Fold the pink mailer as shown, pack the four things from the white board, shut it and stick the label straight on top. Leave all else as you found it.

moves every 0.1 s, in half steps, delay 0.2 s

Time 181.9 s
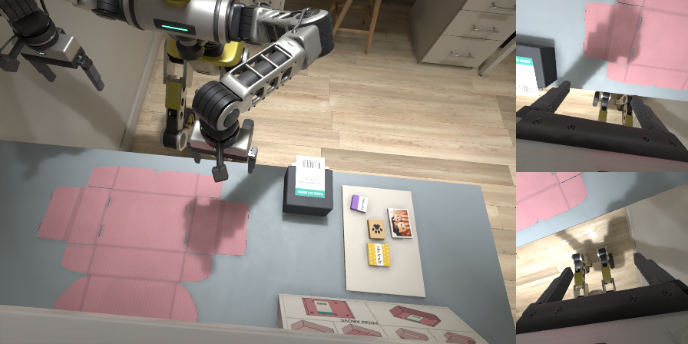C566 R397644368500600500401500517110e347601419 L488650319500600500402500517110e532608375

hold
R500496500 L500496500
R500486500e500486500 L500488500e500486500
R500474500e500472500 L500474500e500472500
R500462500e500462500 L500462500e500462500
R500454500e500458500 L500452500e497458501
R500450500e503456499 L500448500e497456501
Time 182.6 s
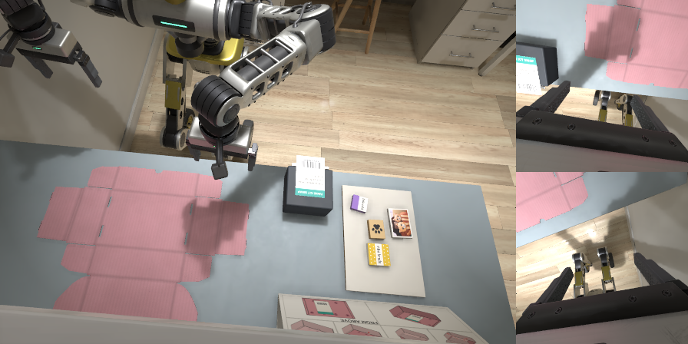C566 R397639368500600500401500517110e347596419 L488644319500600500401500517110e532602375

R500452500e503456499 L500452500e497458501
R500458500e500460500 L500460500e500460500
R500462500e500460500 L500462500e500460500
R500462500e500460500 L500460500e500460500
R500462500e500460500 L500462500e500460500
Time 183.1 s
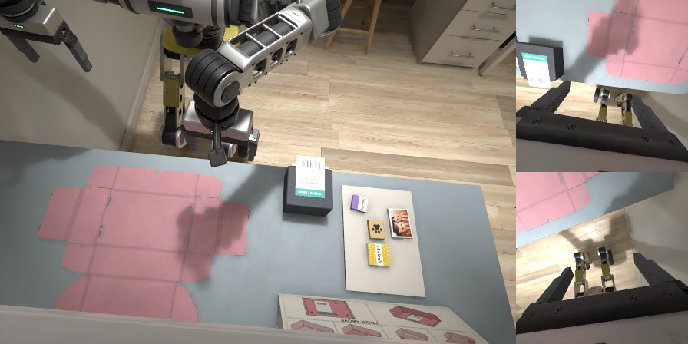C566 R397626368500600500401500517110e348585419 L488632319500600500402500517110e531591375

R500460500e498460499 L500462500e500460500
R500458500e500460500 L500458500e500460500
R500460500e500460500 L500458500e500460500
R500460500e500460500 L500460500e500460500
R500462500e500460500 L500462500e500460500
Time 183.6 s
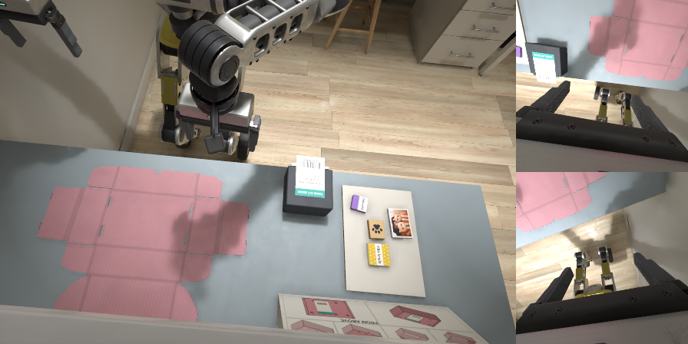C566 R397615368500600500401500517110e348574419 L488621319500600500401500517110e531580375

R500462500e500460500 L500462500e500460500
R500464500e498460499 L500464500e503462499
R500472500e496462500 L500472500e506462499
R500484500e497476501 L500486500e503476499
R500496500
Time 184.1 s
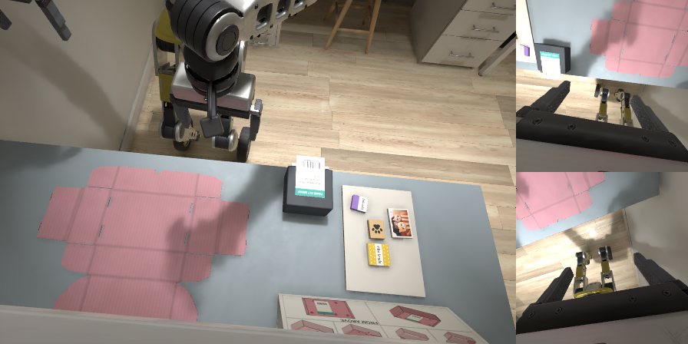C566 R397606368500600500401500517110e348565419 L488612319500600500402500517110e532572375

hold
hold
hold
L500498500
B500500502
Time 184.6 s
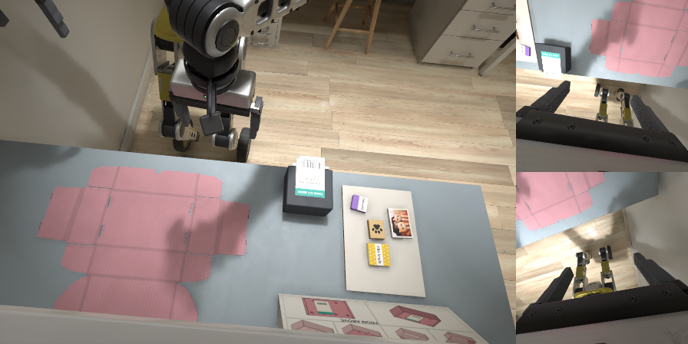C566 R397605368500600500401500517110e347563419 L488611319500600500402500517110e532569375

B500500509
B500500519
B500500529
L503500499 B500500538
R501500498 B500500547
L502500501 B500500555
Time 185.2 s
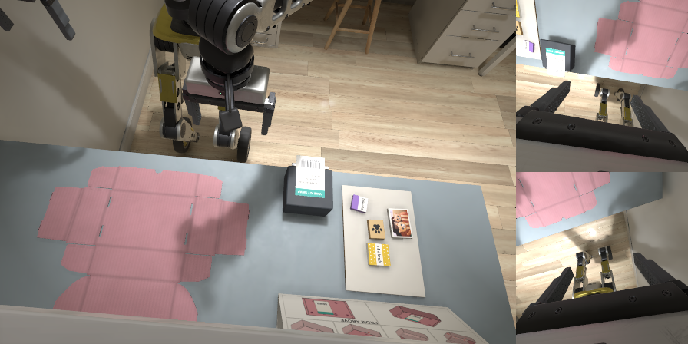C566 R401605365500600500401500512110e349562413 L494611321500600500401500512110e536569379

R503500499 L502500501 B500500562
B500500568
B500500573
L502500501 B500500577
B500500579
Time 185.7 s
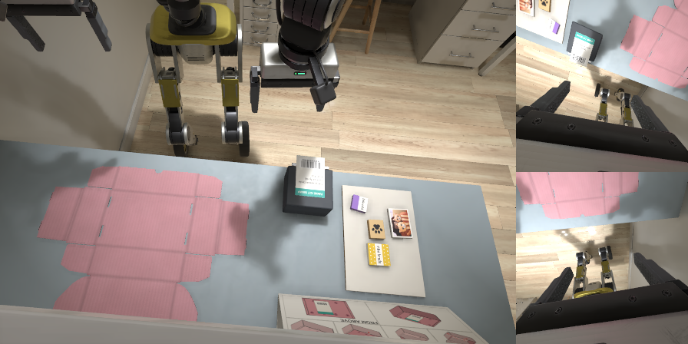C566 R424605355500600500401500488110e363562387 L525611335500600500401500488110e552569404

B500500581
B500500581
B500500580
B500500578
B500500574
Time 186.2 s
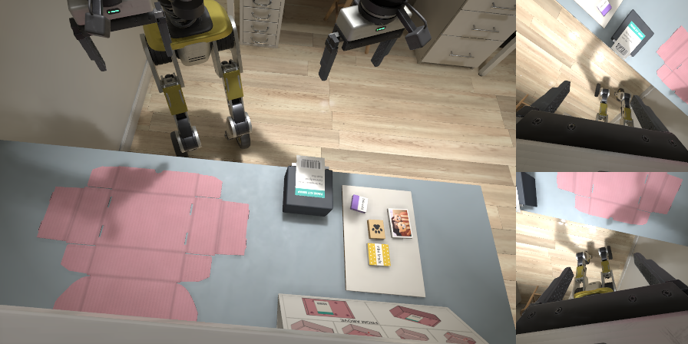C566 R454605351500600500409500459110e387562364 L556611362500600500409500459110e562569437

B500500569
B500500564
B500500557
B500500549
L498498499 B500500541
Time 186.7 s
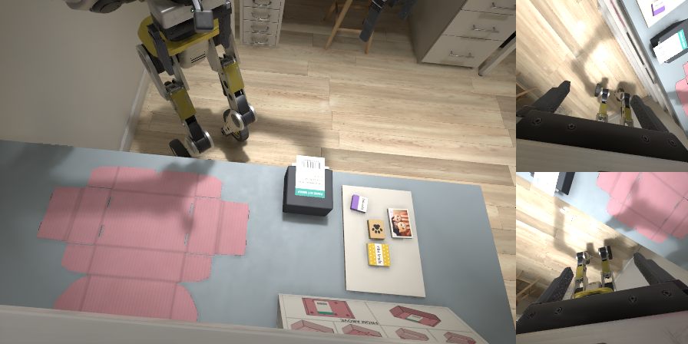C566 R480605355500600500423500437110e411562350 L576611393500600500422500437110e563569465

B500500532
R498500499 L499500497 B500500522
L499500497 B500500512
B503500504
R498500499 L498500499 B514500500
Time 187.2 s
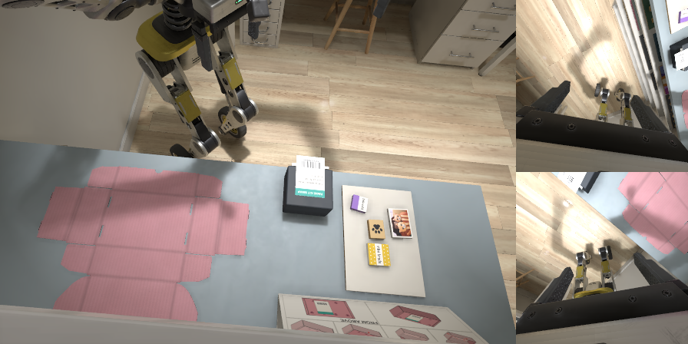C566 R492605359500600500431500428110e422562346 L583611408500600500431500428110e561569476

B530500499
B544500500
R505502496 B552500500
B553500500
B547500500
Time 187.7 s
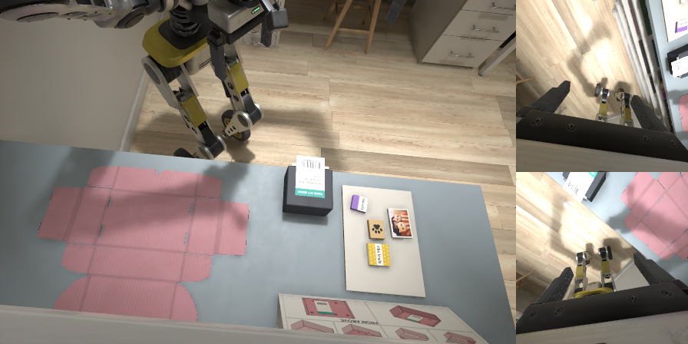C566 R500605352500600500431500427110e430563339 L590610401500600500431500428110e569569468

B535500501
B518500501
B504500498
B498500491
B498500482
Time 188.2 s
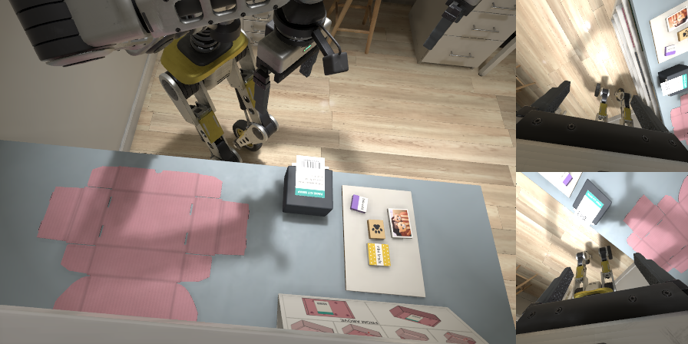C566 R516605336500600500431500427110e446563324 L607611386500600500431500427110e584569453

B499500472
L500502496 B500500464
R498500499 B501500456
R498500499 B501500449
B500500442
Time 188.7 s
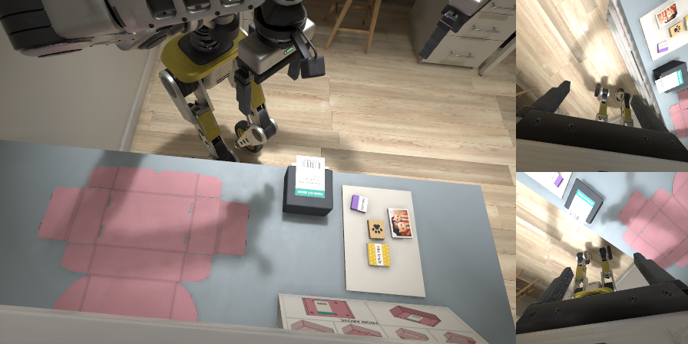C566 R508605335500600500426500433110e437563327 L602611376500600500426500433110e585569445

B500500435
R497500501 L498498499 B500500430
B500500426
B500500422
B500500419
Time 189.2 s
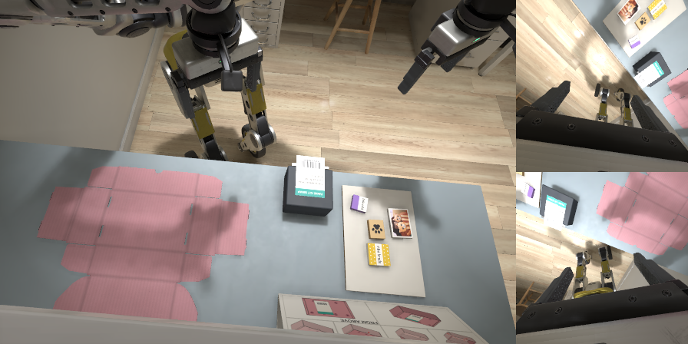C566 R483605329500600500411500454110e410563341 L584611346500600500411500454110e585569414

B500500418
B500500418
B500500418
B500500420
B500500422
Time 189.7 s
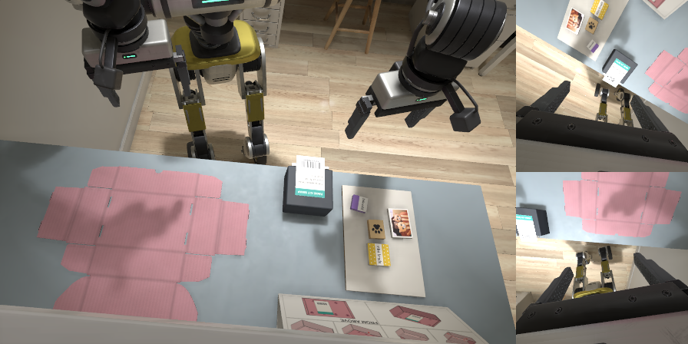C566 R452605332500600500402500483110e386563366 L554611317500600500402500483110e575569381

B500500426
B500500430
B500500436
B500500442
L502500501 B500500448
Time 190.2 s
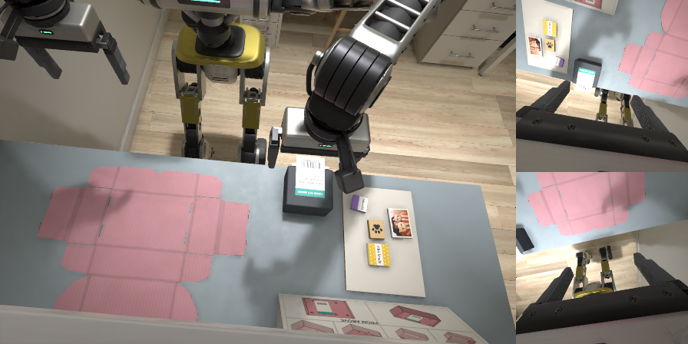C566 R426605342500600500401500511110e372563392 L519611300500600500401500511110e558569356

B500500456
B500500464
B500500473
R503500499 B500500482
L503500499 B500500491
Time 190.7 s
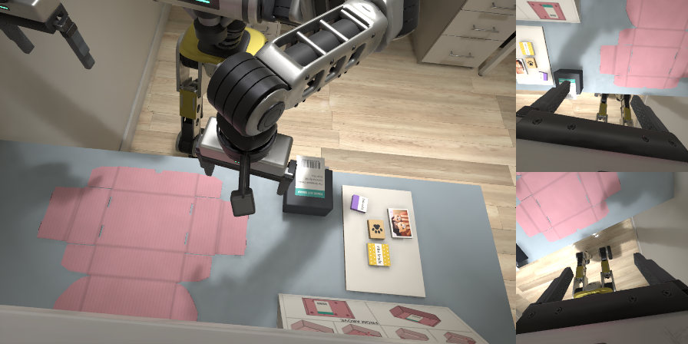C566 R411605352500600500404500527110e367563409 L497611294500600500404500527110e546569344

hold
R501500498
hold
hold
hold
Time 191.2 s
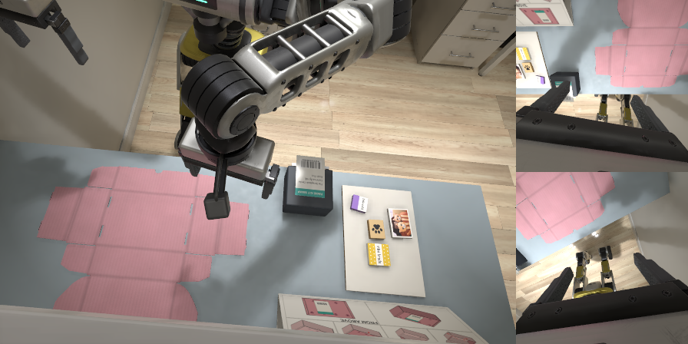C566 R410605353500600500405500530110e367563410 L494611294500600500405500530110e545569343

R502500501
R507504500500500496500
R518508498502500489500
R528512497504498483500
R543516497502498478500
R554518497502500471500e495512490
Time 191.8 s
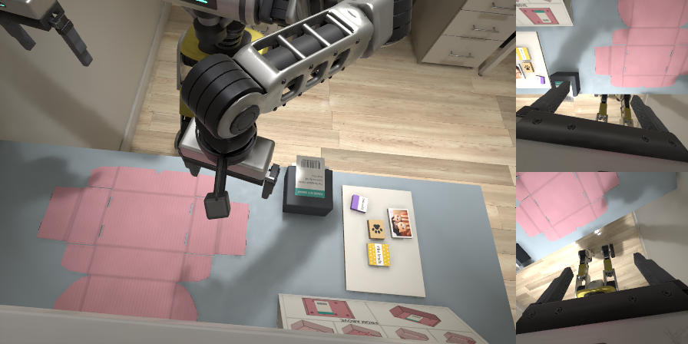C566 R413606353505600501405504530110e367563409 L494611294500600500405500530110e545569343

R566516497505502463500e494516487
R576514497509504456500e490522482
R584508495511508450500e490528479
R590500494514512445500e488532478
R593490493516516442500e486538477
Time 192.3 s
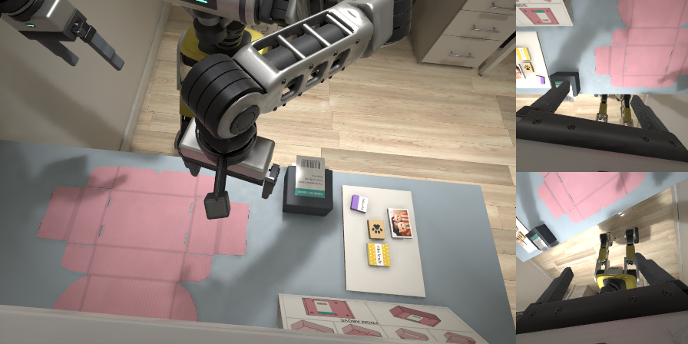C566 R432610352541591506413537533110e365569404 L494611294500600500405500530110e545569343

R591478488520520436500e485540479
R585468479525526433500e485544479
R576458468530534431500e485550479
R563454455536540433500e484554480
R545454441543546433500e486558481
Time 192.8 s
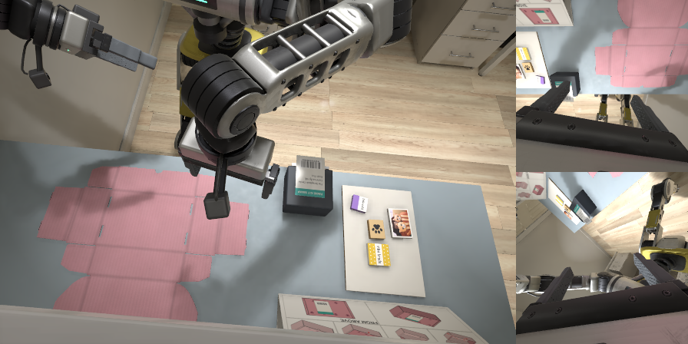C566 R454605348582556508449566555110e362577399 L494611294500600500405500530110e545569343

R526460424550550434500e486560484
R504476410556554439500e487562487
R481500400565558444500e488564490
R465530396573560450500e486568496
R451562399577560455500e489568498
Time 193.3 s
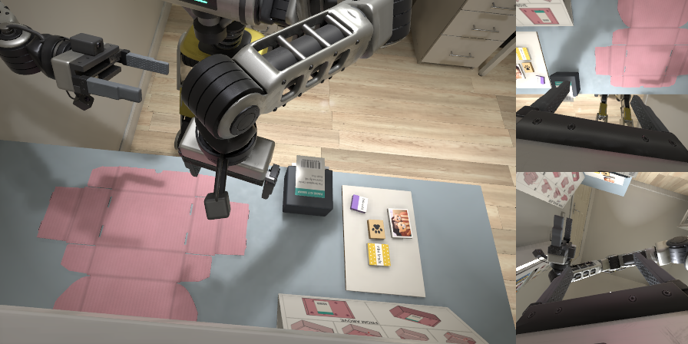C566 R460596326596501473526534590110e358595394 L494611294500600500405500530110e545569343

R440592404578560465500
R432610413576558478500
R424616422568558491500e500538496
R417612430558556506500e507526490
R410604440551550521500e509512487
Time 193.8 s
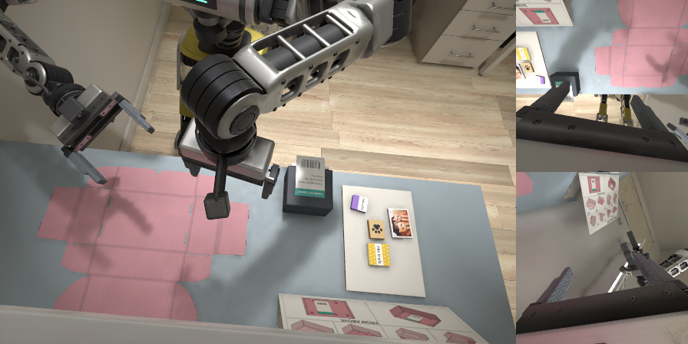C566 R444620302567513427572465560110e357610393 L494611294500600500405500530110e545569343

R405590452545542529500e510498485
R405580470546536532500e511494483
R412572488546530532500e512494482
R420564505547524530500e512492482
R429558521549520527500e514488483 Le500496500
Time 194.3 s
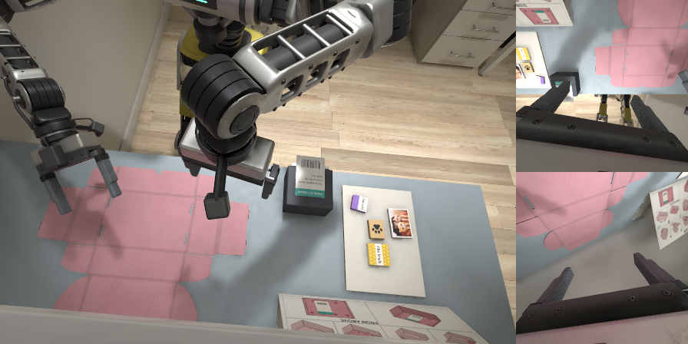C566 R420644291529559424594470513110e359611389 L494611294500600500405500530110e545569343

R439548535550514523500e514488483 Le499498502
R450542544549510520500e511494486
R460530548546506518500 Le500504500
R467522550543502514500
R475514550541500510500
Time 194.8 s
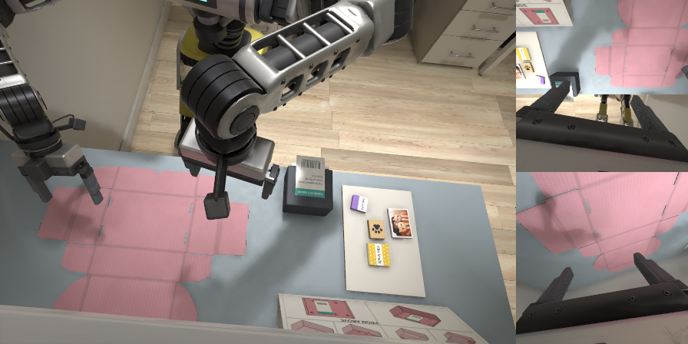C566 R405657300506589456599489492110e363609385 L494611294500600500405500530110e545568343

R480506549538498508500
R485504545533496505500
R489500538528496504500
R493498533525496502500
R494496527521496501500
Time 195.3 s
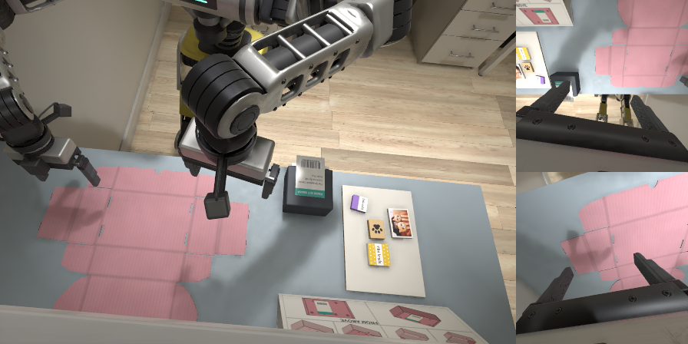C566 R400659312501599485600498492110e364607383 L494611294500600500405500530110e545569343

R496496521514498500500
R497498515510498499500
hold
R501500503502500501500
hold
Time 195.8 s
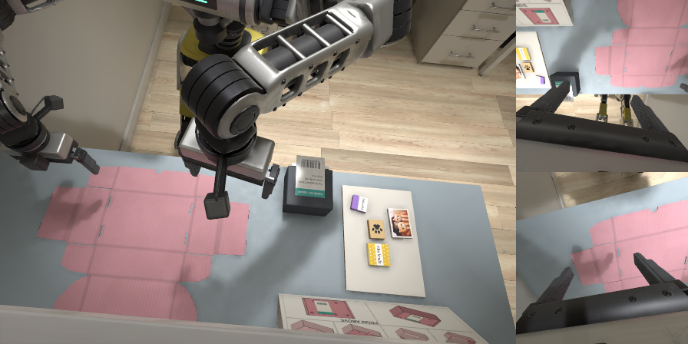C566 R398658318501600500600499495110e366606382 L494611294500600500405500530110e545569343

hold
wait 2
L497502501501500503500
L486506503501500506500
L475510505502498511500
L463512509505498518500e502506497
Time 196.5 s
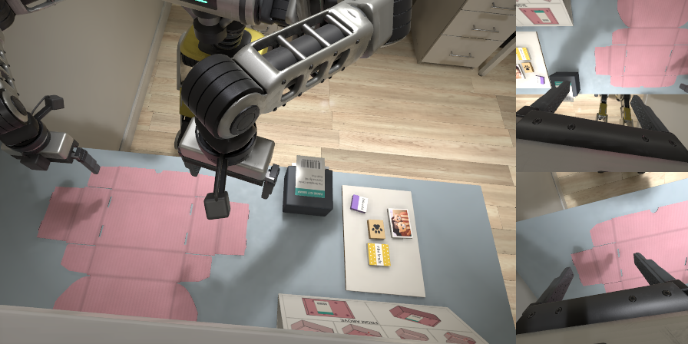C566 R399658318500600500600500494110e366606382 L493611294499600500405499530110e545569343

L454514513508496524500e502506497
L441514517510494528500e503508495
L432514520512492534500e507512493
L423510524515488539500e507516493
L417504529519484544500e507516493
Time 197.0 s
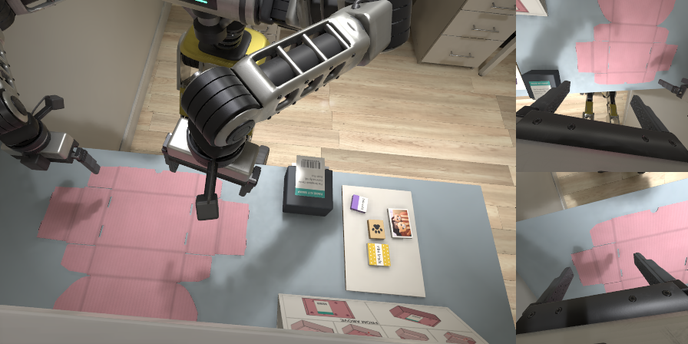C566 R399658318500600500600500494110e366606382 L483614297482598505405481526110e545571342

L410496532524480547500e508518491
L408486531531476548500e509522489
L408476528538472551500e509524489
L411466523545466553500e513526492
L419458514550460551500e514526493
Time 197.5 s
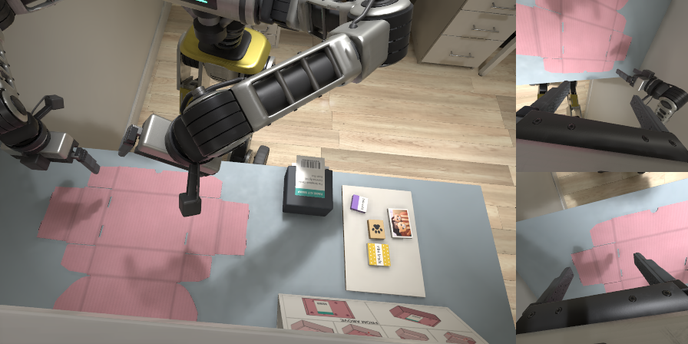C566 R399658318500600500600500494110e366606382 L460614304443581517419442503110e547575340

L430452502556456550500e514528493
L441450488562452547500e514528493
L454456472572448544500e514530493
L468468458578444538500e516530494
L484486444583442534500e516532494
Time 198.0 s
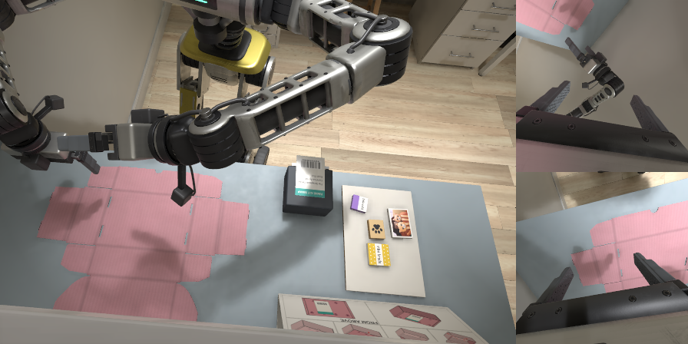C566 R399658318500600500600500494110e366606382 L438602306406531514467428439110e550583337

L498506437584440528500e515530495
L511532431586440522500e515532495
L521552430583440516500
L528568435577440507500
L533576445568444499500e499520494
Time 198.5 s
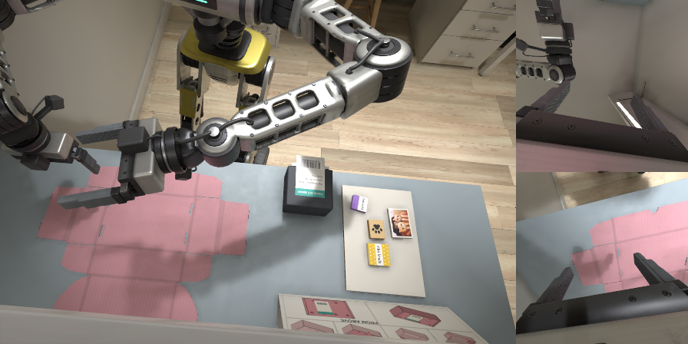C566 R399658318500600500600500494110e366606382 L436603290404510473526494404110e554591335

L535578456559448490500e494518494
L539582466553450484500e491518492
L540586483549456479500e487516491
L543586499547462476500e488514492
L546586518546466473500e488514492
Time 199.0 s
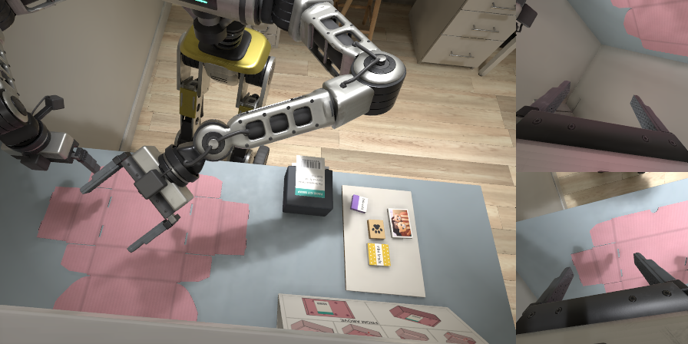C566 R399658318500600500600500494110e366606382 L446624278428540443569538439110e552597334

L548580533546472470500e488516492
L547574545547476468500e485512493
L546566554544480469500e487510494
L545558560541486469500e492516495
L544546564538490470500e493514496
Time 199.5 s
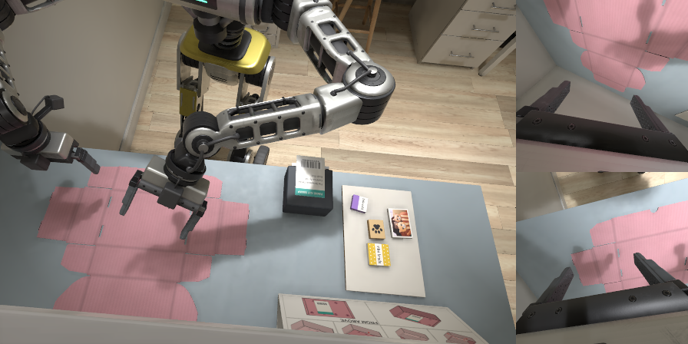C566 R399658318500600500600500494110e366606382 L458646285459578453591535478110e549600332

L541536565537492472500e489510495
L538528563533496474500e489512495
L535520556530498476500e491508496
L531514551526500479500e491510496
L527508543522500481500
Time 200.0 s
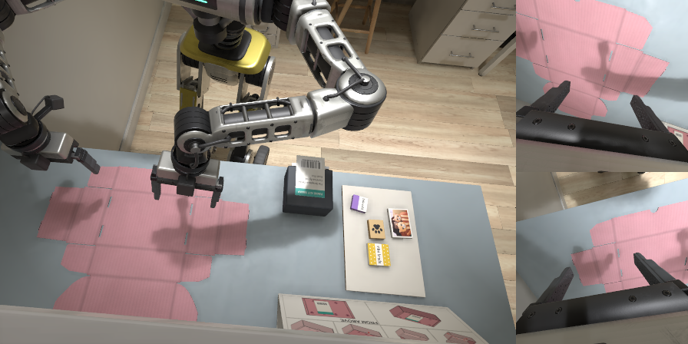C566 R399658318500600500600500494110e366606382 L469656302484597481599515494110e547604331

L522506536519500486500
L518504528515500488500
L513502520510502492500
L508500513506502494500
hold
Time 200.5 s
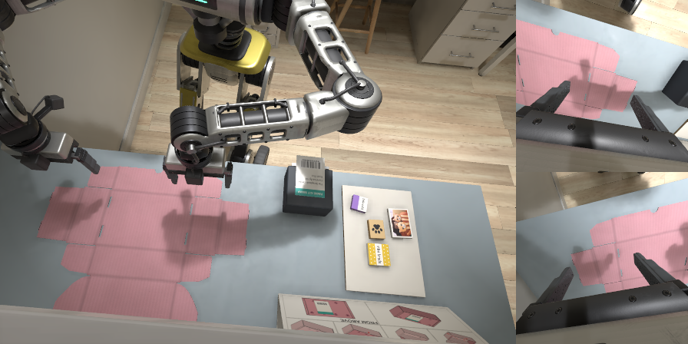C566 R399658318500600500600500494110e366606382 L475658313499600498600501495110e546605330

hold
R504540519501500498490 L496542517501500503490
R511582538500502496480 L494582534501500506480
R514602548500502496500 L494602542501502506500
R513592542500502496500 L497592538500502504500
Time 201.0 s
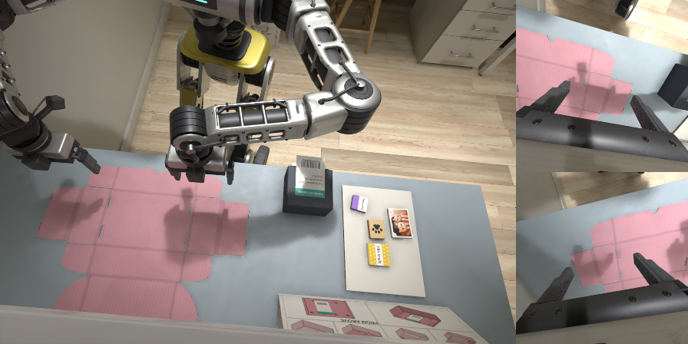C566 R399661319500600500600500494100e365607383 L476661315499600500600501494108e546606330

R509558527 L498558525
R502520511
L499500502
hold
R501506498 L500506500
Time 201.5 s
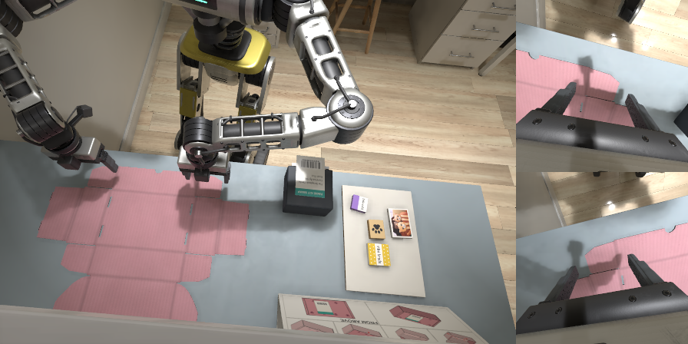C566 R402679328503600500600497493090e361616388 L475679323497600500600503493090e548615331

R504536498 L498536499
R506566499 L496566500
R504560500 L494560501
R504534500498500499500 L494534501
R507512500e502498497 L493512500
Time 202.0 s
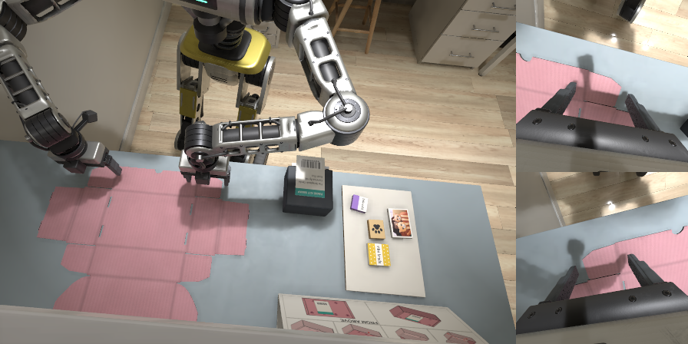C566 R402688328503600501600497493090e362621387 L474688323497600501600503493090e546620331

R513508499 L488506500
R517508499 L484506502
R519506500502500501500 L483506501
R514502500501500510500 L487502501499500490500
R514498500502500518500 L490496501499500480500
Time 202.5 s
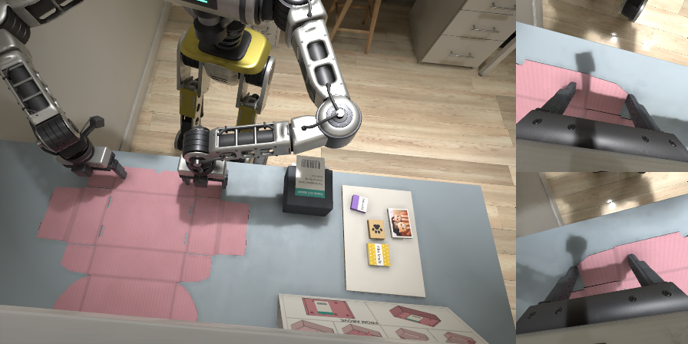C566 R404690328503600499600497493090e363621386 L472690323497600500600503493090e544621330

R514496500503500521500 L490492501500500478500
R514492500503500514500 L487490501500500486500
R520480499501500498500 L483478501500500500500
R524466499499498483500 L477462502502500516500
R533452497497498475500 L470452502501500527500
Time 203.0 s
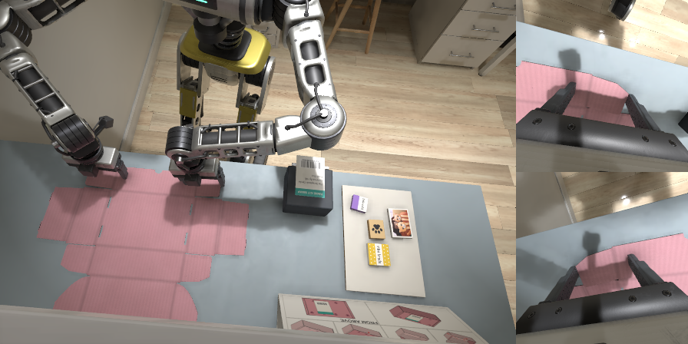C566 R404688327488599501599512493091e367618382 L472688323512599499599488493091e536619328

R532460499497498472500 L472460503500500529500
R503494502500498478500 L500492500501500520500e540498509
R472532503 L529530500e545508512
R470556502499500494500 L532554499
R484556502 L517554499501500503500
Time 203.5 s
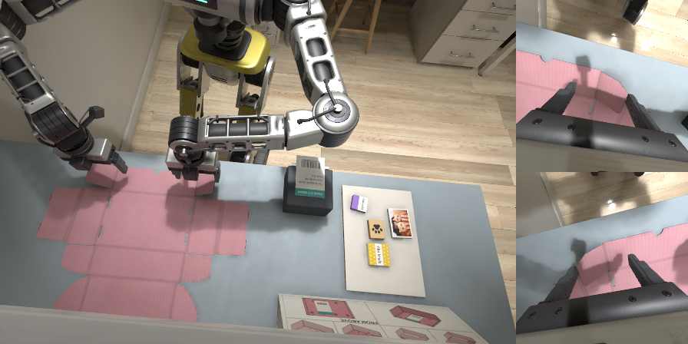C566 R407680327503600500600497493090e363617385 L469680323497600500600503494090e542617329

R504536500 L497534501
R516510498 L486510500
R517490499500500500500 L483488501498500499500
R513478506502500501500 L490476505499500497500
R513470525 L493472526
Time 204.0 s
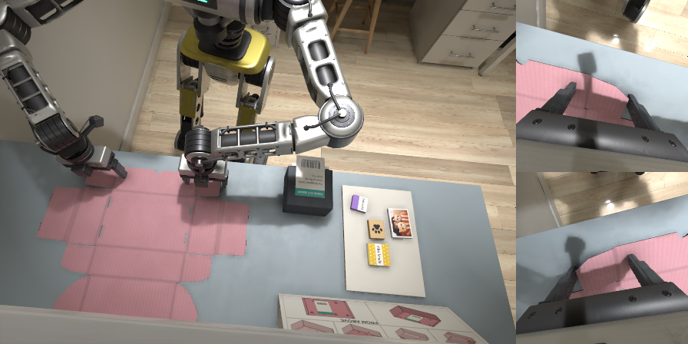C566 R405690328504600500600496493090e363621387 L472690323495600501600505494090e544621330

R513472546498500499500 L494474546499502502500
R513474549492502495500 L492472549493500507500
R516472541483502489497e463486550 L490470541484498514497
R516468523472504477500 L488470523475496524500
R515466507464506467487 L487468508470494535487
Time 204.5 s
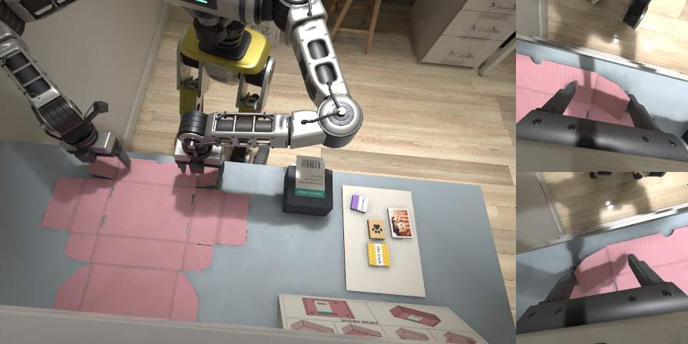C566 R407684335505600497600495492090e358619391 L470683331494600498600506493090e545619330

R507476500467508459500 L493474500471494545500
R500486500470508454481 L503488499477492550481
R489504502476508449500 L514504500484492554500
R479516503482506450500 L522516500491494551500
R480514501489504469500 L516514501495496533500
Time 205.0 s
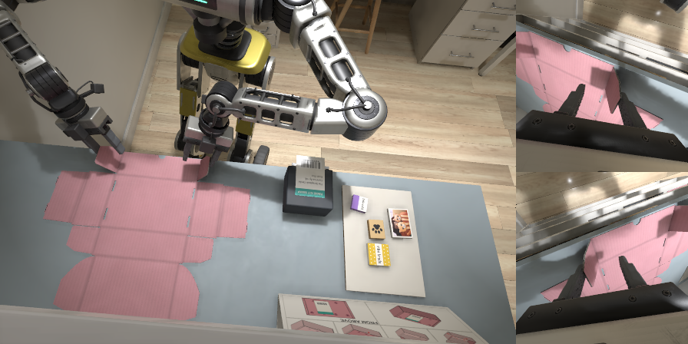C566 R410677338537586466590458493055e347621418 L468677334458586472591542494055e566623340

hold
hold
R501500498
hold
hold
